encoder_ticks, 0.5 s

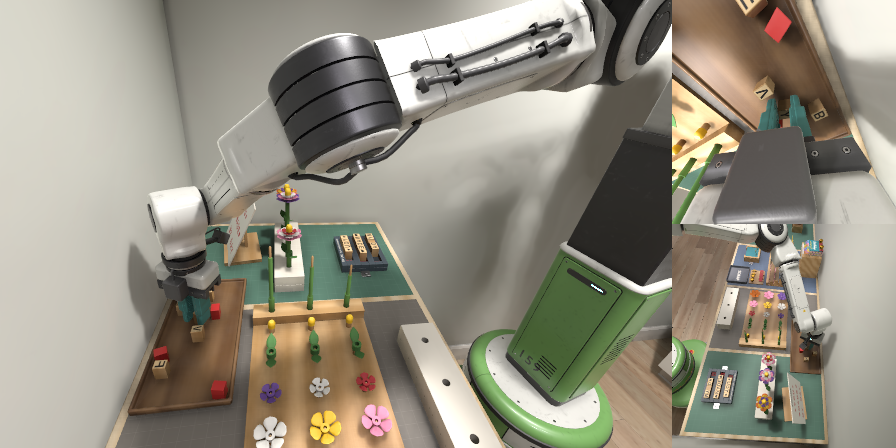R joints -11 79 126 80 96 53 50, 857 -186 35, 0 0 -100, 82 -57 0, 19. Torso joints 570. Base. Camera 798 305 508, -35 -79 -49, -93 36 8
1924,2949,3480,2957,3140,2654,2617,19,570,0,0,2048

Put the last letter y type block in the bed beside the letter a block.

1903,3003,3462,3028,3126,2680,2593,13,570,0,0,2048
